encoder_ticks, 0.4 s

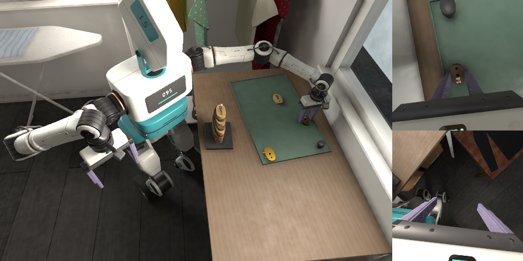R joints 153 66 -113 108 -55 115 -135, 320 -339 1092, 0 0 -100, 0 -100 0, 128. L joints 100 54 -115 44 -74 82 -41, 535 560 819, 0 0 -100, -49 -87 0, 41. Torso joints 264. Base. Camera 807 -398 1866, -46 38 -80, 66 75 -2
3785,2801,767,3281,1427,3361,517,128,3180,2659,741,2554,1207,2982,1582,41,264,0,0,2048

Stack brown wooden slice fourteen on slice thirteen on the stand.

3785,2801,767,3282,1426,3362,517,128,3209,2662,743,2561,1199,3009,1588,28,264,0,0,2048
